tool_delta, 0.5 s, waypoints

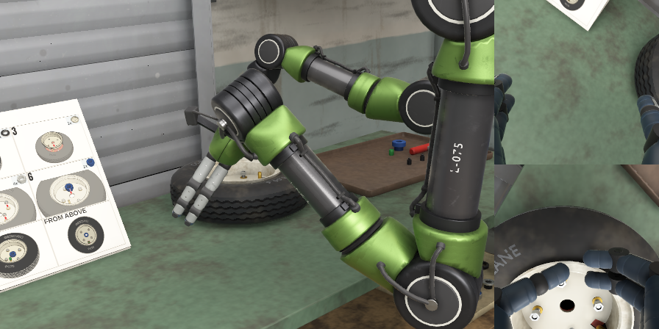R 0 409 1474, 7 98 16, 99 -5 -14, 13, tips 0 -15 129, 12 15 131, -12 14 131. L -84 353 1049, -46 81 37, 37 -20 91, 126, tips 0 75 146, 12 -74 146, -12 -74 146. Base. Camera 505, -1 29 96, 100 4 0

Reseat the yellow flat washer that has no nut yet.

R624587565505485486501t500500500i500500500m500499500 L500501500t500499500i500500500m500500500 B500500500
